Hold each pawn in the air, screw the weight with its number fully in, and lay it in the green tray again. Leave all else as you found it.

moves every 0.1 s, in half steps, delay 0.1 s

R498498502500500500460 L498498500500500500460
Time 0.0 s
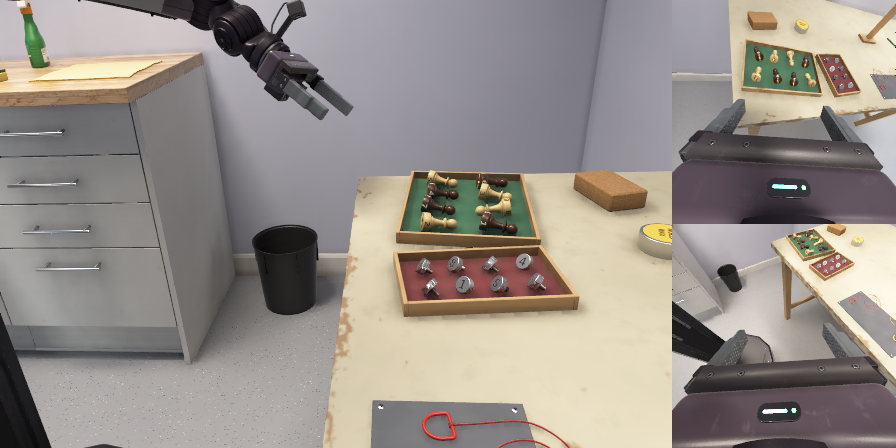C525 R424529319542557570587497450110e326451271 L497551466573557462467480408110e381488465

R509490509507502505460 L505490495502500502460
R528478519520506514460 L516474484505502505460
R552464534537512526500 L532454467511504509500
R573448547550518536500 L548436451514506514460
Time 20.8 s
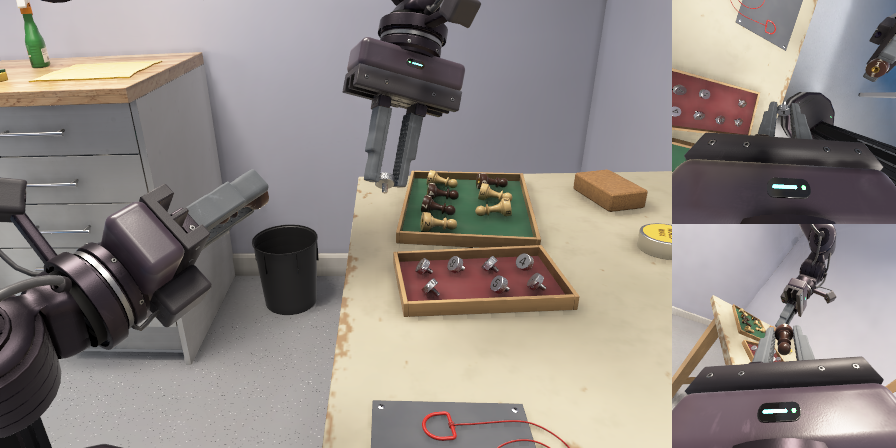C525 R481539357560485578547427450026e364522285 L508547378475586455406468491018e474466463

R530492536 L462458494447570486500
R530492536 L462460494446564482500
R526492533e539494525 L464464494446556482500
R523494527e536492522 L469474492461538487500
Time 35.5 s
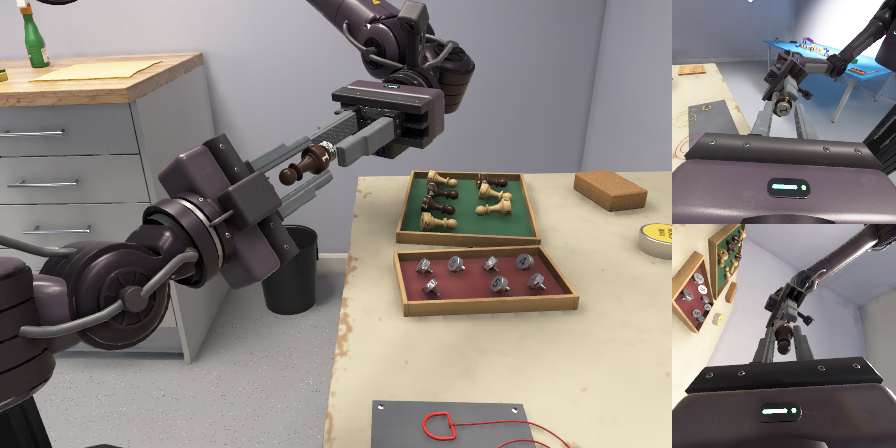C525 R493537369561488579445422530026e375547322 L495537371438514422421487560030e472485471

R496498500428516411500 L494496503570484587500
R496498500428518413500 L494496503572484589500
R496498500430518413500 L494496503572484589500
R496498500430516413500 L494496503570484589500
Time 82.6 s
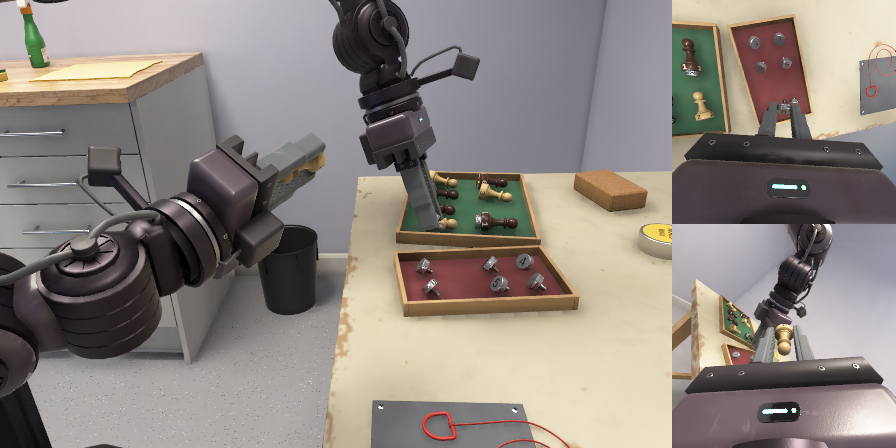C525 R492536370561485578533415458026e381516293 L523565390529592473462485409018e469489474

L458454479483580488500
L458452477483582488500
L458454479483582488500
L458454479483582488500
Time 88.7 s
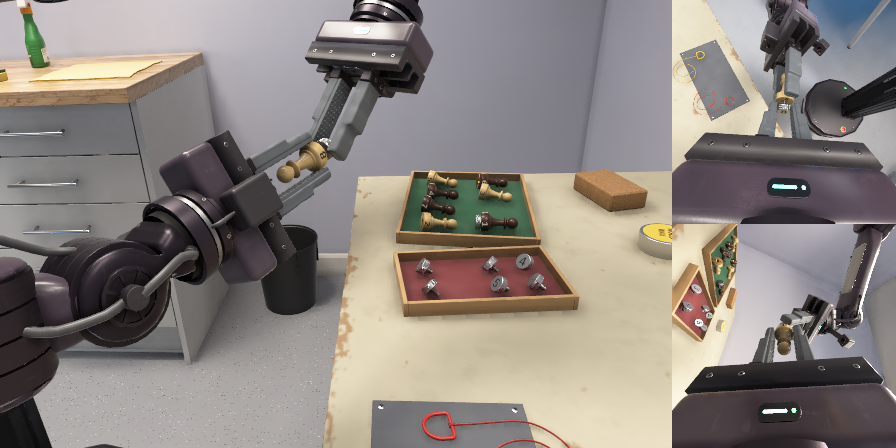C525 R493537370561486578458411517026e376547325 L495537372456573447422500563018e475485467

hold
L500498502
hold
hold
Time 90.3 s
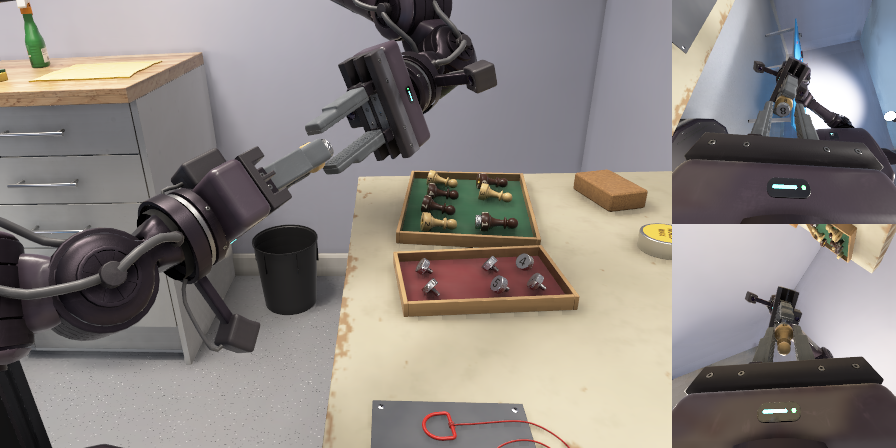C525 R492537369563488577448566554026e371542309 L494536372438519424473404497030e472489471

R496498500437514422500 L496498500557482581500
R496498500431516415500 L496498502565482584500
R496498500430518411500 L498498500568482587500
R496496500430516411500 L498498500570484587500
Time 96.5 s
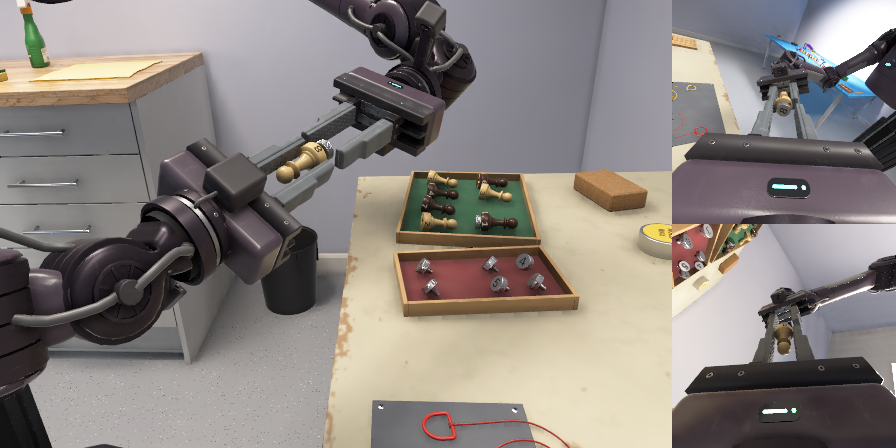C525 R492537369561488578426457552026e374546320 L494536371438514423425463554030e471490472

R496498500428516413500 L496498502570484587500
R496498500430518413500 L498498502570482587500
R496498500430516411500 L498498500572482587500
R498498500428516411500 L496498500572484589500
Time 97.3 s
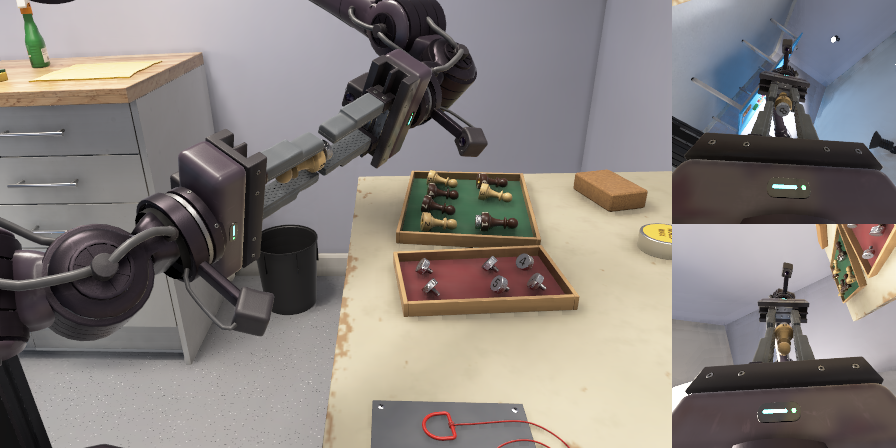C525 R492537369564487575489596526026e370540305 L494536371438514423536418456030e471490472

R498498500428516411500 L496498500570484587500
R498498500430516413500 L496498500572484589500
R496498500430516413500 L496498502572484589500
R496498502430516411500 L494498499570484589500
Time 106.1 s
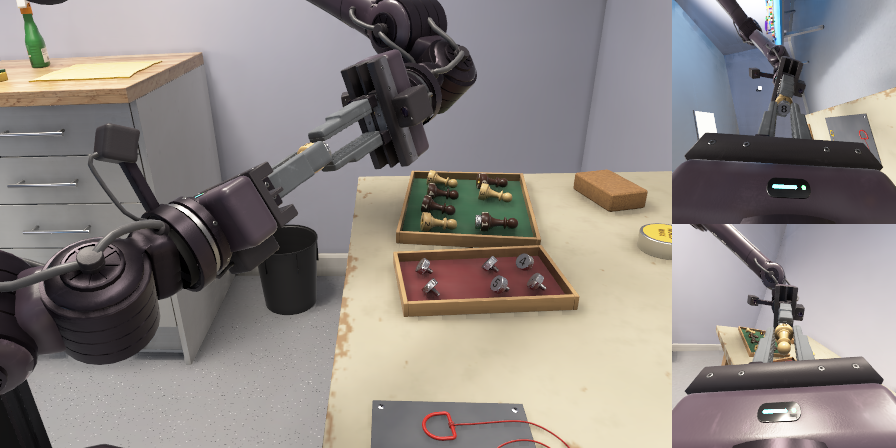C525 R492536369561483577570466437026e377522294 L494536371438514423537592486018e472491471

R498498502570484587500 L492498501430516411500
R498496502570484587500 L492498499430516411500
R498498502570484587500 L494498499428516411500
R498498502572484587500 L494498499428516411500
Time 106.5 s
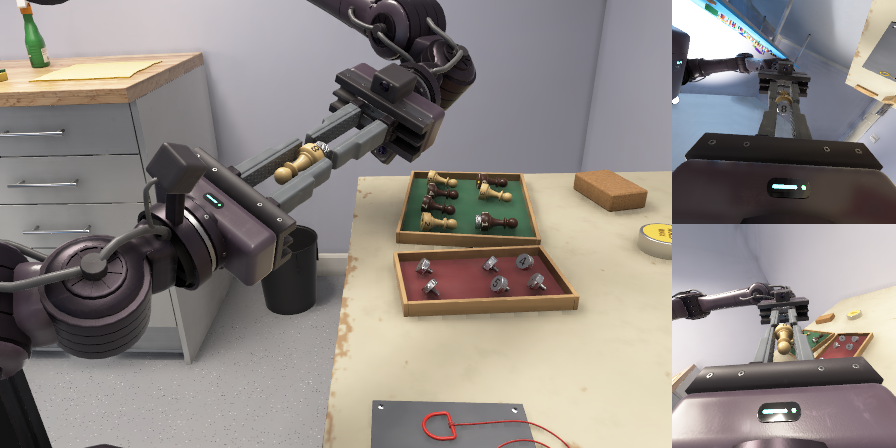C525 R492537369564483575571550451026e373530296 L494536371438514423577530443018e472490472

R498498502572484589500 L494498499430516409500
R498498504570484587500 L494498499430514409500
R498498504570484587500 L494498499428516411500
R498496504572484587500 L496498500428516411500
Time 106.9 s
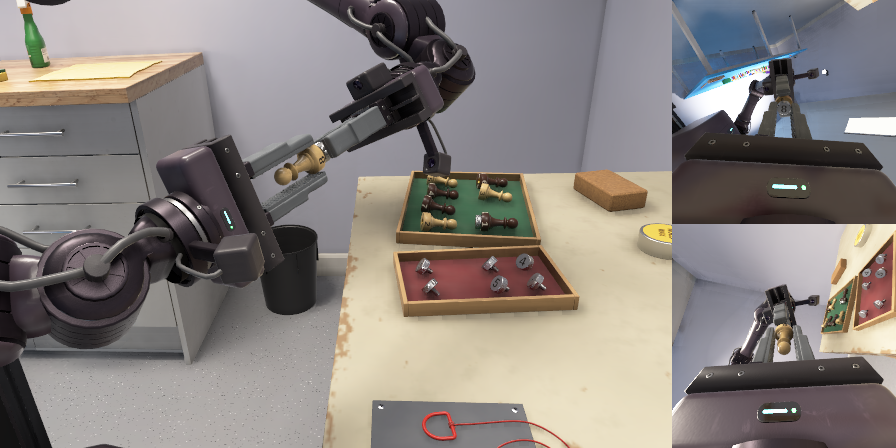C525 R492537369565486575521598500026e370537301 L494536371438514423560446441018e471490472

R498498504572482587500 L496498498430516411500
R496498504572482587500 L496498498430516411500
R496498504572482587500 L494498499428516411500
R495498505572482587500 L496498500428516411500
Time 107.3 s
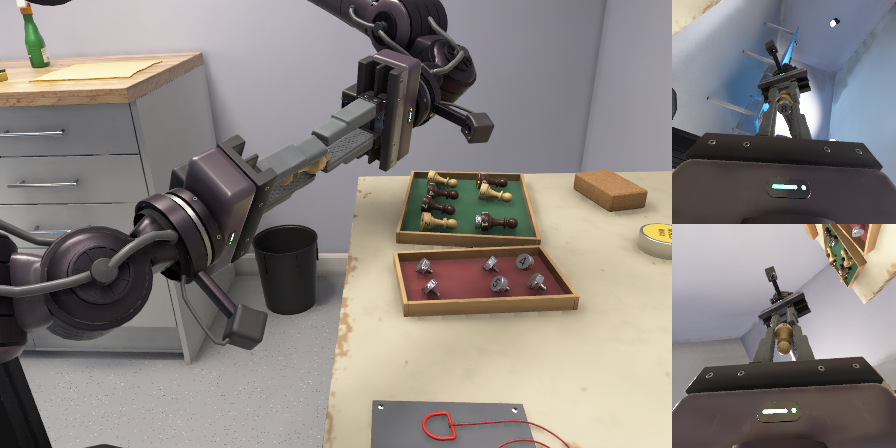C525 R492537369565488575455574550026e370542307 L494536370437514423500402482018e472491471

R495498505570482587500 L496498500428516411500
R495498505570482587500 L496498500428516411500
R496498504572482587500 L496496500430514411500
R496500504572482589500 L496498500430514411500
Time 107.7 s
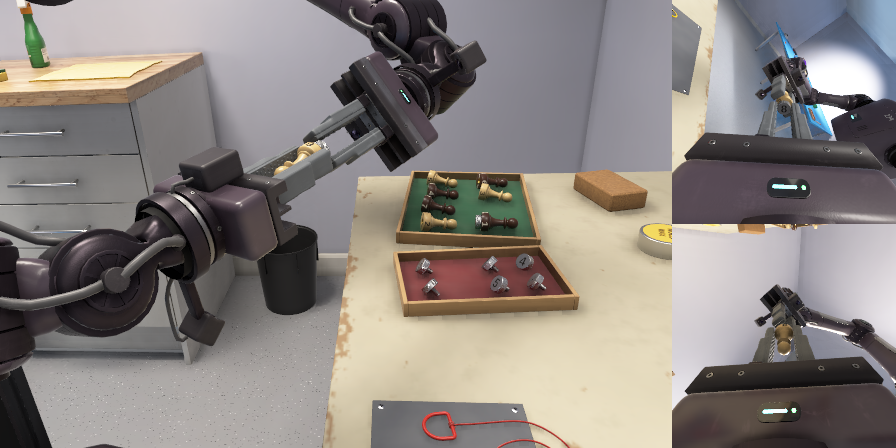C525 R492537369562489577422497563026e372545315 L494536371437514423440429536019e472491471

R498500504570482589500 L496498500428516411500
R498500504570484587500 L496496500428518411500
R498498502569484585500 L494496499431516415500
R498500502544490555500 L494496499456510445500
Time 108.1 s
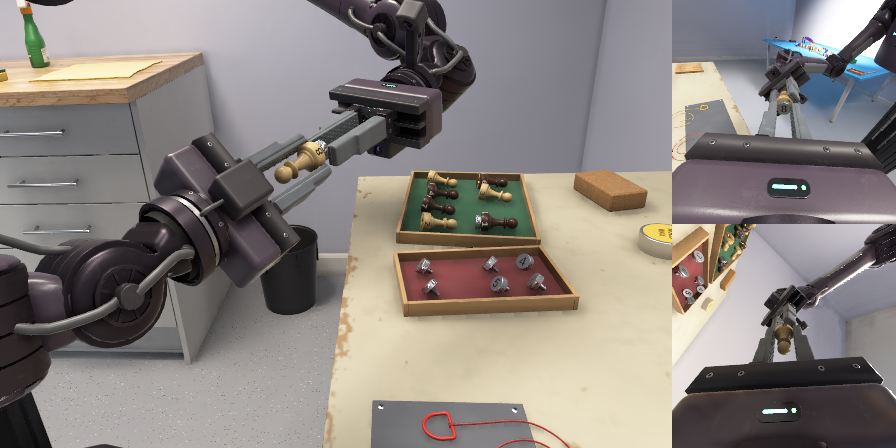C525 R492536369560487579445422529026e375547323 L494536370438514423423507564019e472490471

R498500502514496520500 L494496499484504480500
hold
hold
L494496499500500500512
hold
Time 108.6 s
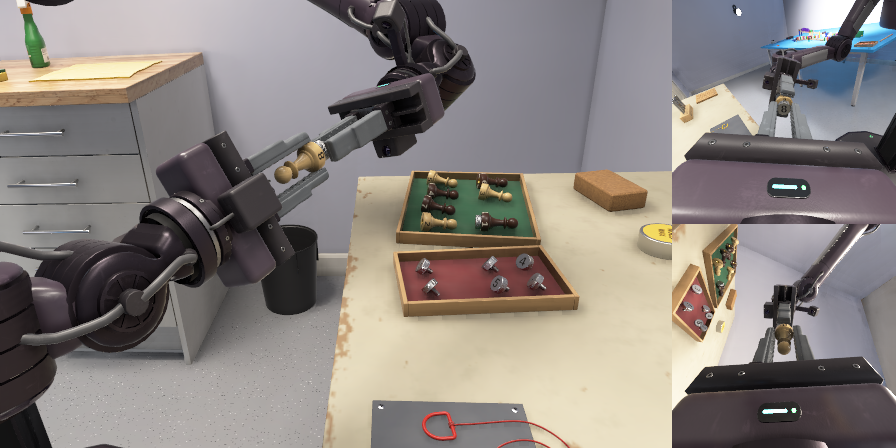C525 R492536369560486579458411516026e376547325 L494536370438515423428528564019e472490471

hold
hold
hold
hold
R496496500497502494500 L496498502504498504500
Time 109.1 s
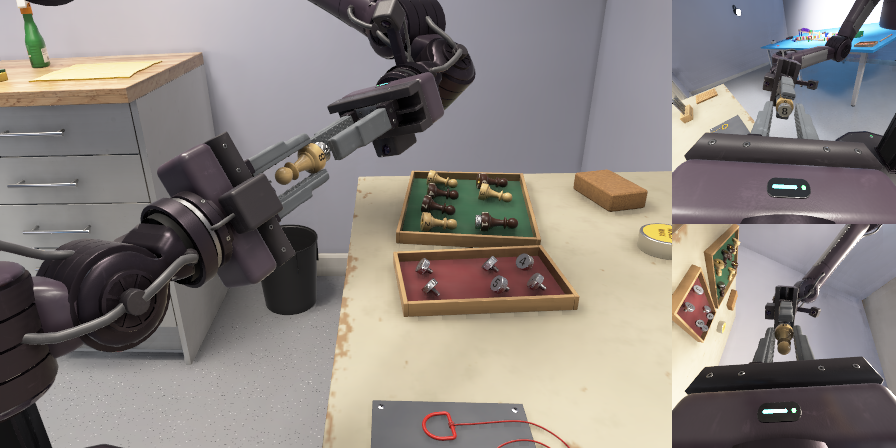C525 R492537369560487579458411517026e376547325 L494536370438515423428528564031e472490471

R496498500474506465500 L496498502526494533500
R498498500446512431500 L494498501554488569500
R498498498431516415500 L494498499569484585500
R496498500428518411500 L496498502572482589500
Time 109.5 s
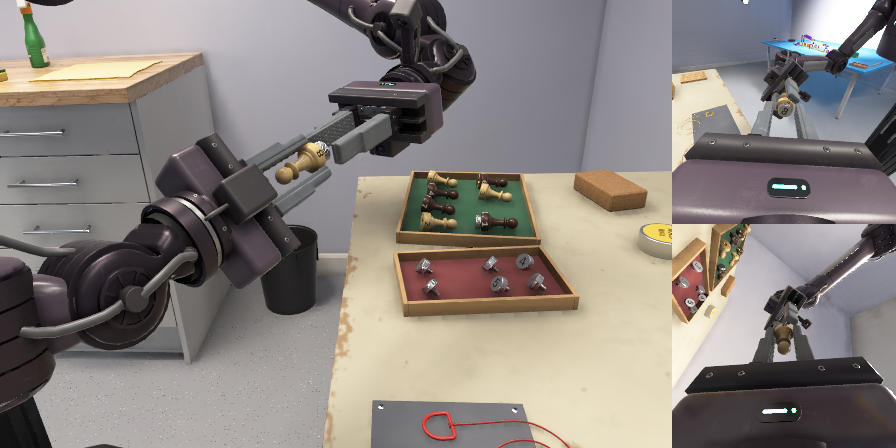C525 R492537369560487579438431536026e375546322 L494536370438514423422494562031e472490471

R496498500428518411500 L496498502572482589500
R496498500428516413500 L494498501570484587500
R498498500430516413500 L494498501570484587500
R498498500430516411500 L496498502572482589500
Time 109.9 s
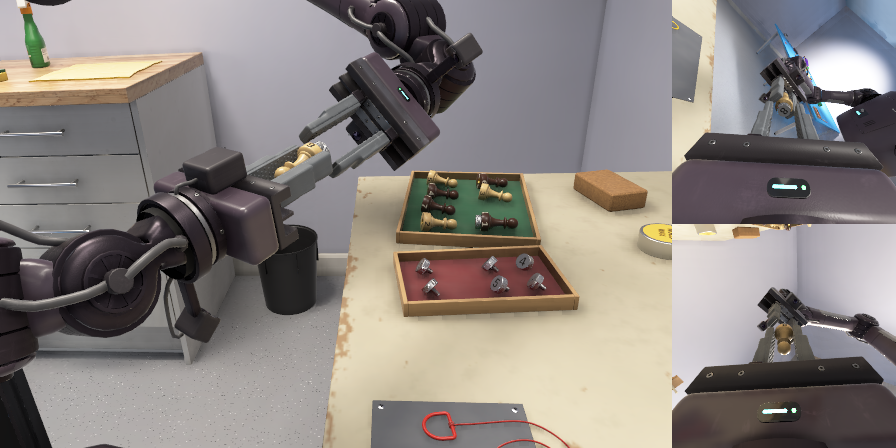C525 R492537369562490578423511563026e372545314 L494536370438514423447420528031e472491471

R496498500428516411500 L496496502572482589500
R496496500428518413500 L494496501572484589500
R496496500430518411500 L494498501570484589500
R498498500430516411500 L494498501570482587500e500496502
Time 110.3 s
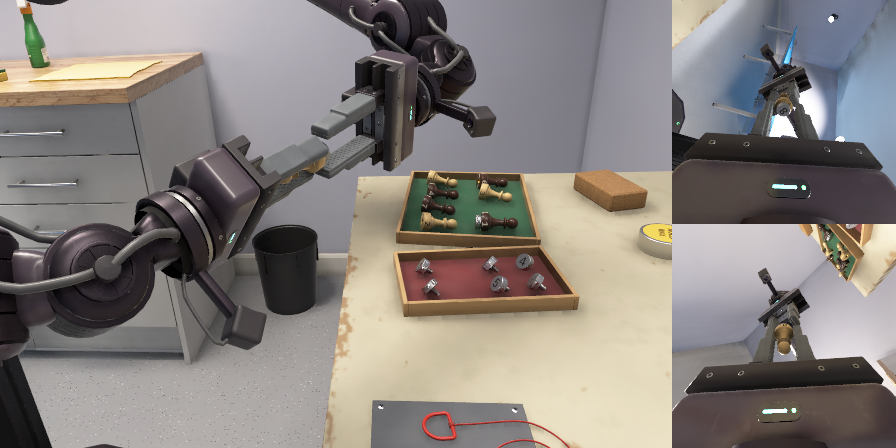C525 R492537369564489576464583543026e370542307 L494536370438514423511404473031e472491471

R498498500430516413500 L492498501572484587500
R496496500428516411500 L494494501572484589500
R496498500428516411500 L494498501572482589500
R496498500430516413500 L494498501570482587500
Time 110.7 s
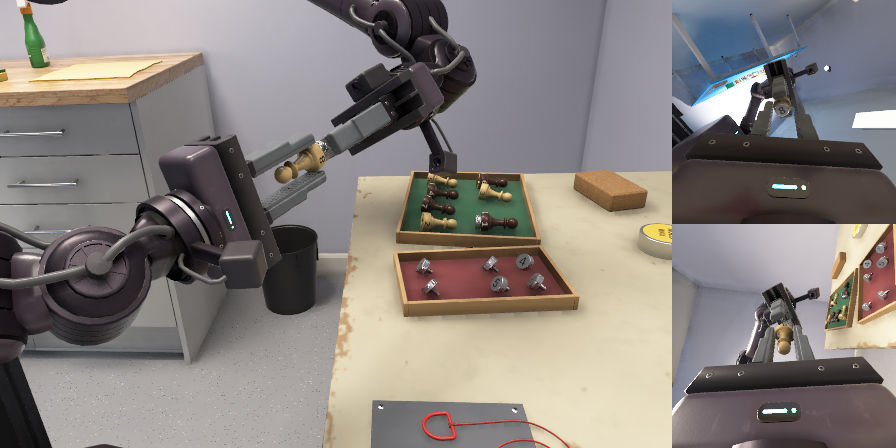C525 R492537369565486575531595491026e371536301 L494536370438514423567458438031e472491471

R496498502430518411500 L494496501570484589500
R496498502430516411500 L494496501570484589500e502502498
R498498500428516411500 L492498501572484589500
R498496500428516411500 L494496501572484587500
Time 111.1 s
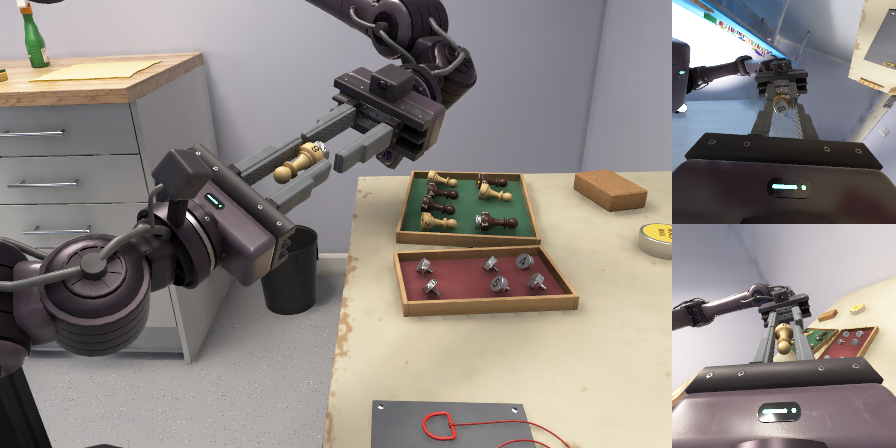C525 R492537369564483575575538446026e373530296 L494536370438514423574542448031e472491471

R496496502430516413500 L494498503572484589500
R496498502430516413500 L494498503570482589500
R496498502430516411500 L494498501570482587500
R496498502431516415500 L494496501569484585482
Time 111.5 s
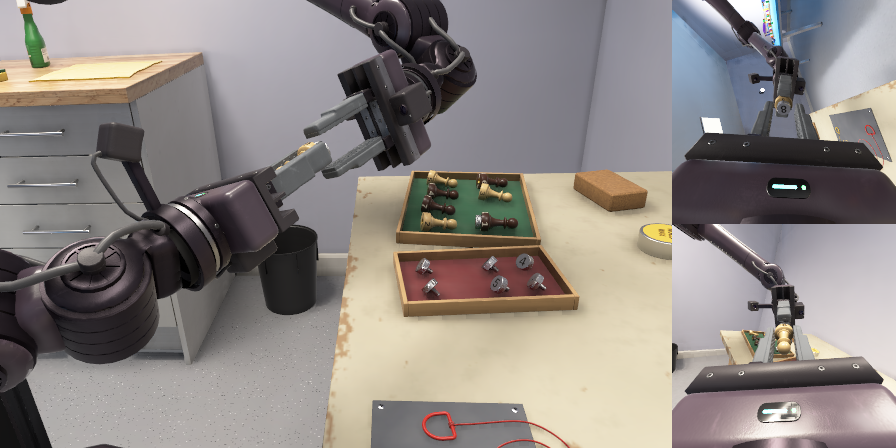C525 R492537369561483577564454439026e378522294 L494536370438514423528596495031e472491471

R498498500456510447500e522470503 L494496501544490555500
R498498500486504480500 L492496501516496520500
R496498502498500496500
hold
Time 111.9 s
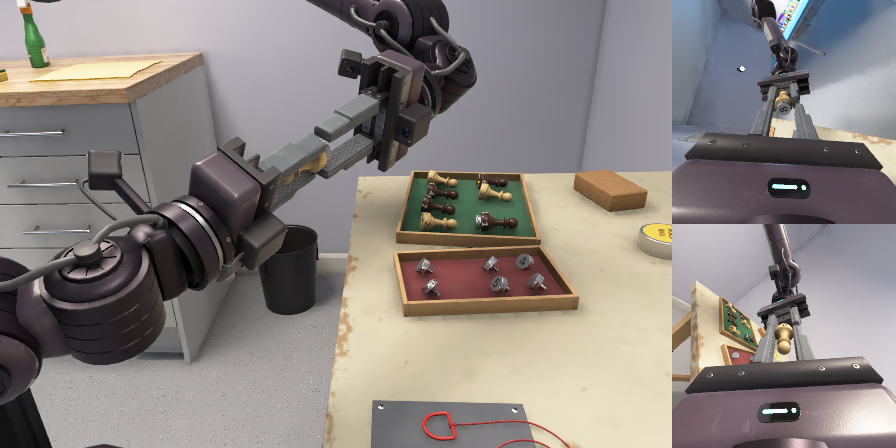C525 R492536369560483578532416457026e381516293 L494536370438514423486595529031e472491471

hold
R496500500504500504500 L494498501496502496500
R498498500528494535500 L494498501472506465500
R498498500556486569500 L494496501444512431494
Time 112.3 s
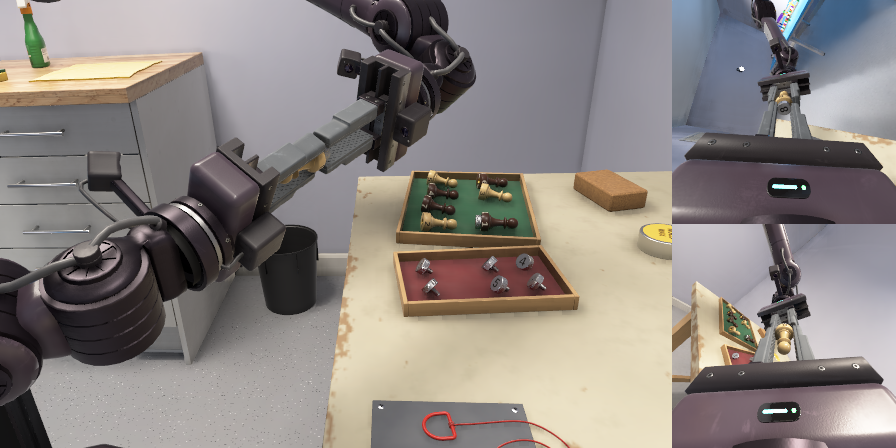C525 R492537369560483578533416456026e381517293 L494536370438514423487595528019e472492471

R496498502569484585500 L492496503431516415500
R496496500570484587500 L492496501430516411500
R496498500570484587500 L492498499430516411500
R496498500572484587500 L492498499430516411500
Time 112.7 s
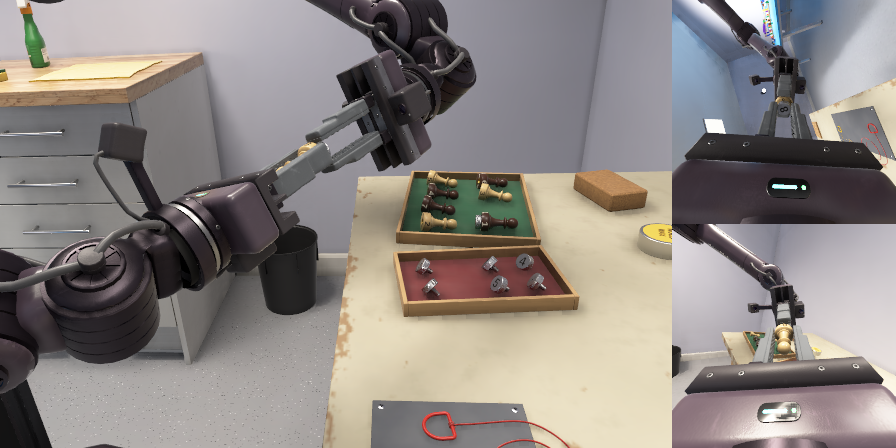C525 R492537369562482577573477436026e377524294 L494536370438514423545587480019e472491471

R498496500572484587500 L494498501428516409500
R498496502570484587500 L494498501428516409500
R498496502570484587500 L494498499430516411500
R496498500572484587500 L494498499430514411500
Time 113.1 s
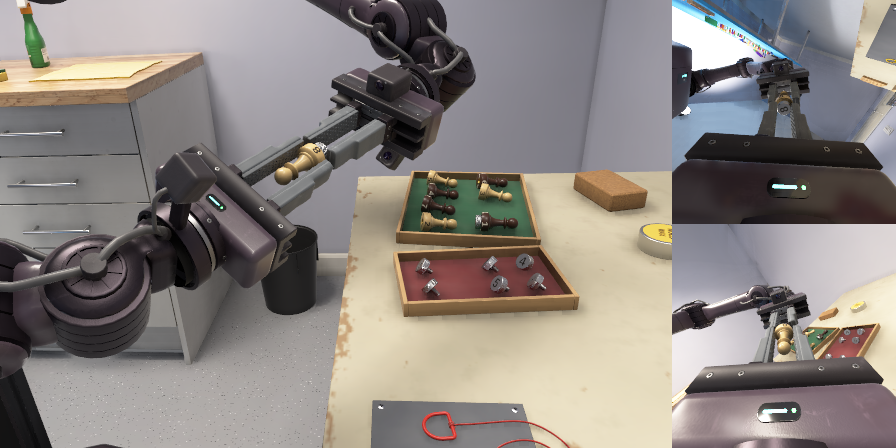C525 R492537369564484575567560456026e372531297 L493536370437514423578519440019e472491471

R496498502572484587500 L496498500428514411500
R498498504570484587500 L496500500430516411500
R498498504572484587500 L498498500430516411500
R496498504572482587500 L496498500428514411500
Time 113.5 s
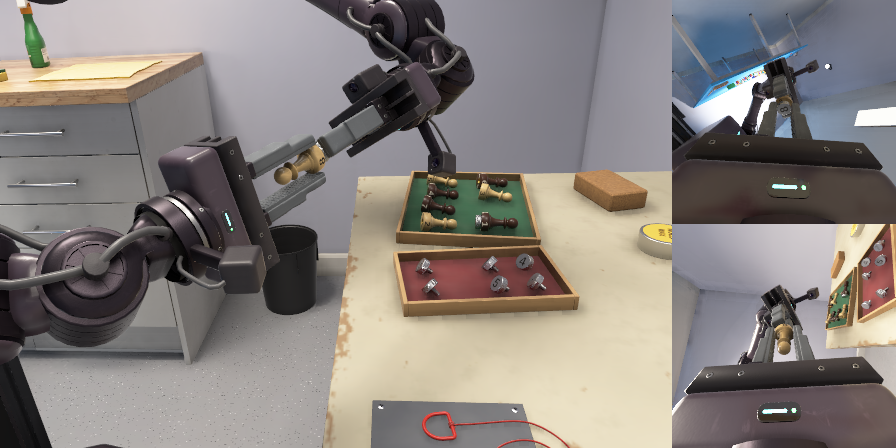C525 R492537369566487574512599507026e370538302 L493536370437514423554437444019e472491471

R496498504572482587500 L496498500428514411500
R496498504572482587500 L496498500430516411500
R496498504572482587500 L496498500430516409500
R496500504570482587500 L496498500428516409500
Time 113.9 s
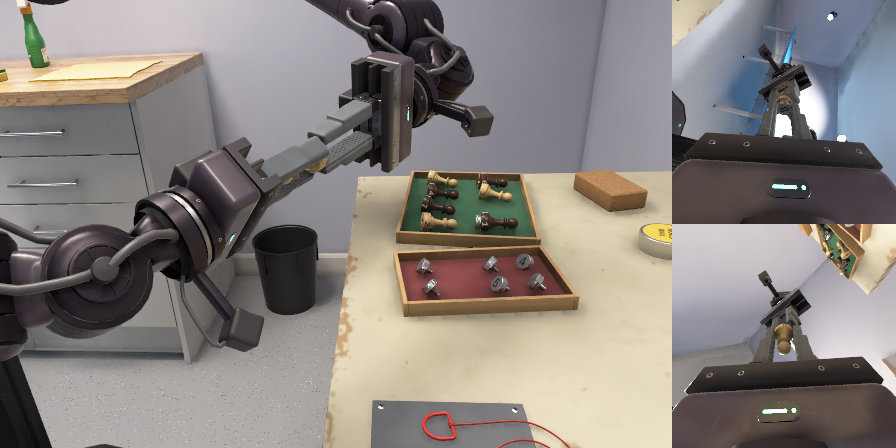C525 R493537369565488576449566554026e370542308 L493536370437514423492401489019e472490471

R493500505570482587500 L496498500428516411500
R496500504570482589500 L496496500430516411500
R496498504572482589500 L496496500430516411500
R496500504572482589500 L496496500428516411500
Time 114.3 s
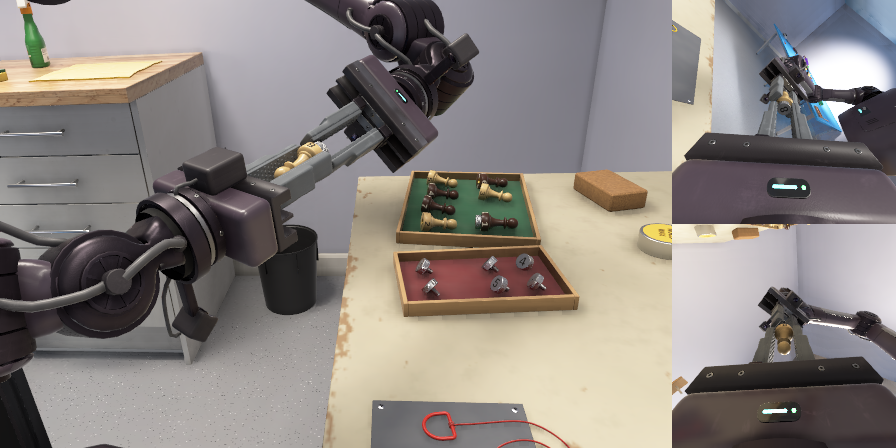C525 R492537369562489578422486560026e373545316 L493536370438514423435437541019e472490471

R496500504570484587500 L496498500428516411500
R498500502567484582500 L496496500431516415500
R498500502544490553500 L496496500456510447500
R498500500516496520500 L496496500484504480500
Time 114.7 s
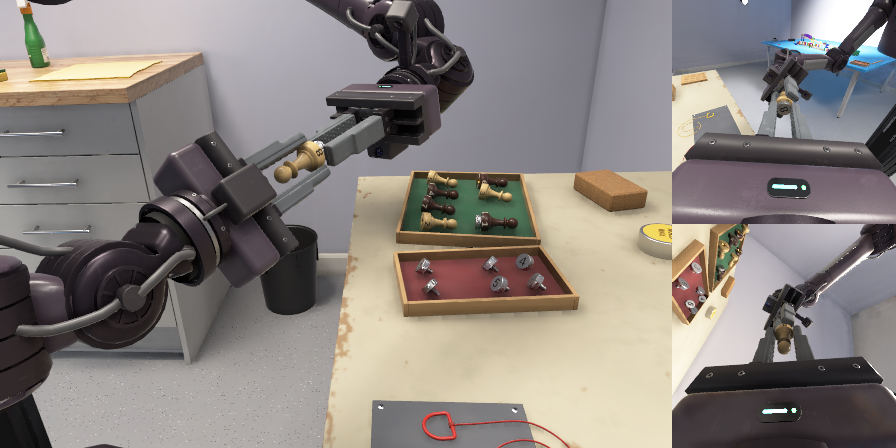C525 R492536369559486579450417523026e376546324 L493537370438515423425517564019e472490471

R498500500502500504500 L494496499496500496500
hold
hold
L496496500500500502512
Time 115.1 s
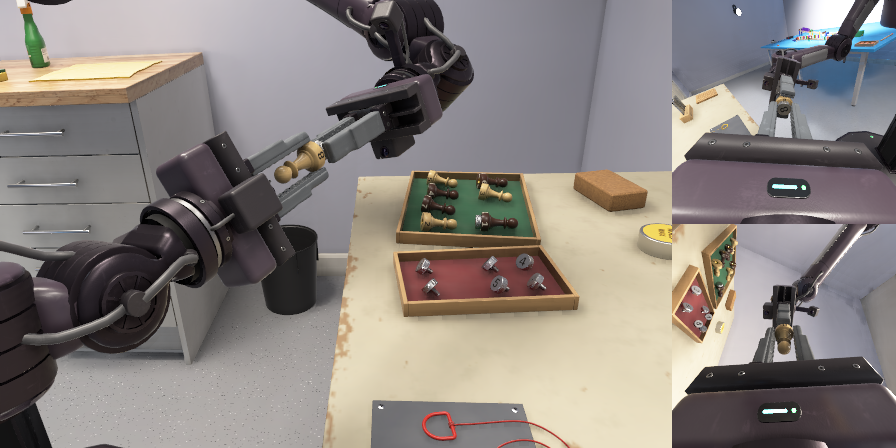C525 R492536369559486579458411516026e376546325 L493536370438515423428528563019e472490472

hold
hold
L494496499
hold
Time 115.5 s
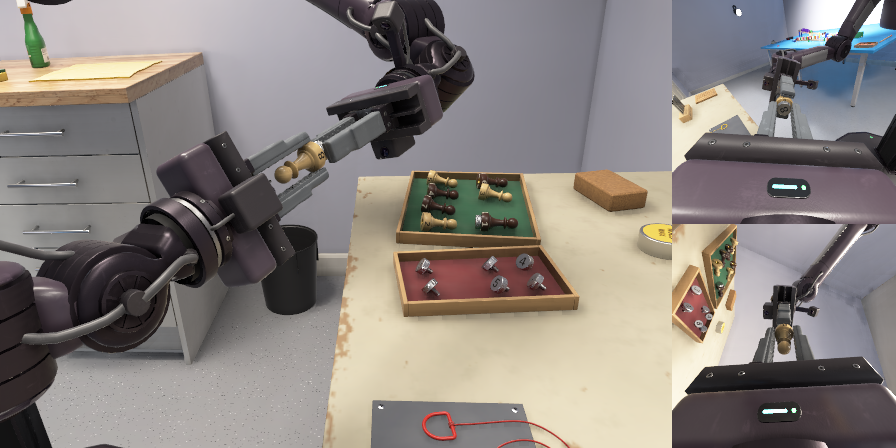C525 R492537369559486579458410516026e376546325 L493536370438514423428528564027e472490471

hold
R496498500495502493500 L496498502504498502500
R496498500472506465500 L498498502526494533500
R496498500446512431500 L498498502554488569500
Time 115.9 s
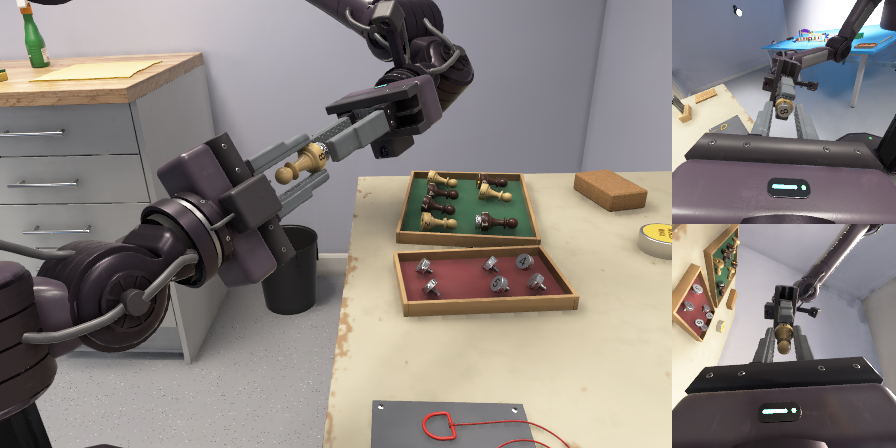C525 R492537369560487579457412518026e376546324 L493536370438515423427526563031e471490472

R498498498431516415500 L496498502569484585500
R498498500428516413500 L494498501570484587500
R496496500428516413500 L494498501572484587500
R496498500428518411500 L496498502572482589500
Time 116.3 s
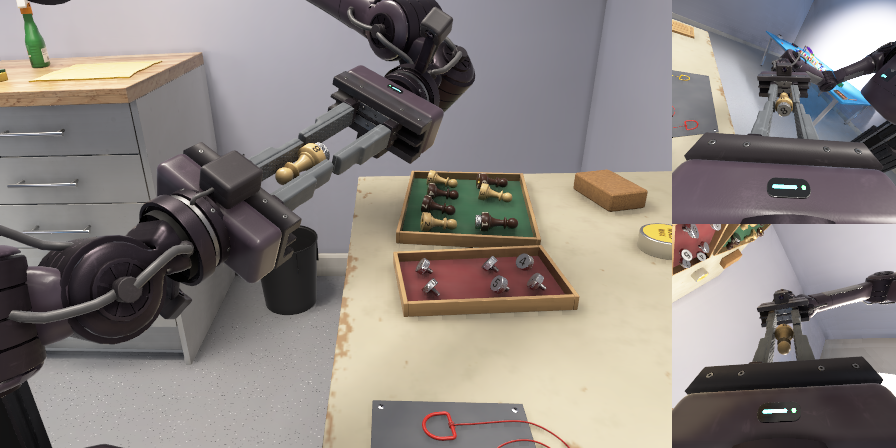C525 R492537369561489579423467555026e374545317 L493536370438514423427453550031e472490471

R498498500430518411500 L496496502570482589500
R498498500430516413500 L494496501572484589500
R496498500428516413500 L494496501572484587500
R496498500428518411500 L494498501572482587500
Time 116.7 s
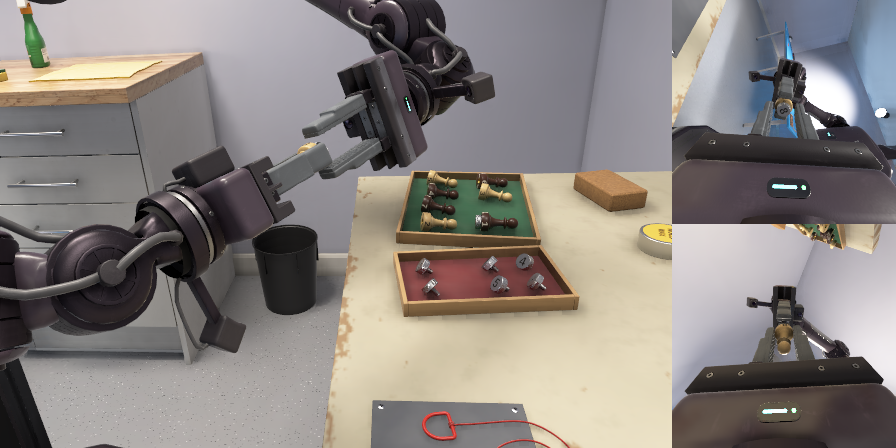C525 R492537369564489576438551559026e371543310 L493536370438514423477403501031e472491471

R496496500430516411500 L494498501570482589500
R496496500430516413500 L494498501570484589500e502500498
R498498500428518411500 L494498501572484589500
R498498500428518411500 L496494502579482598500
